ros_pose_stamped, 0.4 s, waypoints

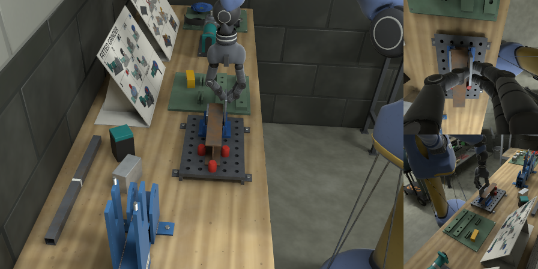R 411 -541 161, -5 4 -100, -81 59 6, 0, tips 0 -12 176, 15 10 178, -15 10 178. Camera 1110 359 868, -45 -66 -61, -84 54 3
pose: {position: {x: 0.4107, y: -0.5412, z: 0.1612}, orientation: {x: 0.452, y: -0.891, z: -0.027, w: 0.013}}
gripper: {position: 0.0000}
thumb: {thumb_x: 0.0000, thumb_y: -0.0117, thumb_z: 0.1762}
index: {index_x: 0.0152, index_y: 0.0098, index_z: 0.1784}
middle: {middle_x: -0.0152, middle_y: 0.0101, middle_z: 0.1775}

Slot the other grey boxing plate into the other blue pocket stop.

pose: {position: {x: 0.4124, y: -0.5439, z: 0.1548}, orientation: {x: 0.448, y: -0.893, z: -0.027, w: 0.013}}
gripper: {position: 0.0001}
thumb: {thumb_x: 0.0000, thumb_y: 0.0139, thumb_z: 0.1623}
index: {index_x: 0.0152, index_y: -0.0117, index_z: 0.1674}
middle: {middle_x: -0.0152, middle_y: -0.0086, middle_z: 0.1680}
